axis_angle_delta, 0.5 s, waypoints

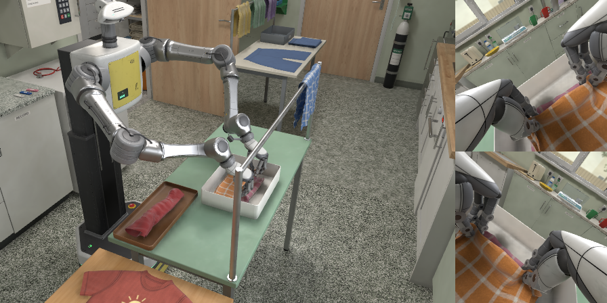R 765 -125 876, -1 9 -100, 99 11 0, 0, tips 17 39 134, 27 52 135, 8 53 136, -12 51 132. L 763 21 877, 0 -9 -100, -100 9 -1, 0, tips 17 -41 134, 25 -56 136, 6 -56 136, -11 -51 132. Base. Camera 1198 -1370 1847, -33 79 -51, 92 40 4

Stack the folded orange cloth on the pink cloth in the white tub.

right position: 1.8 -0.1 -1.4; rotation: -0.09 -0.98 -0.17 0.3; thumb: 0.3 2.9 -1.2; index: -0.6 -1.6 -0.8; middle: -0.3 -1.1 -0.6; ring: 0.0 0.0 0.0
left position: 1.9 0.2 -1.6; rotation: 0.22 -0.97 -0.06 0.4; thumb: 0.3 -2.8 -1.3; index: -0.4 1.9 -0.9; middle: 0.0 0.9 -0.5; ring: 0.0 0.0 0.0
base: 0.0 0.1 0.0
